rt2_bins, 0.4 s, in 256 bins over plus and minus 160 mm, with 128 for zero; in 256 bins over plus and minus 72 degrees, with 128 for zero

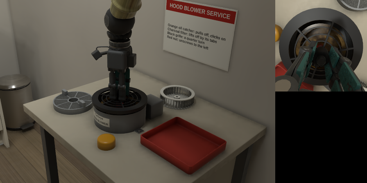R 718 -172 103, 0 0 -100, 95 30 0, 29. Camera 3 -684 532, 76 47 -44, 54 -84 2

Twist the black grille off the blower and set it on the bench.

0 171 150 161 128 128 103 215
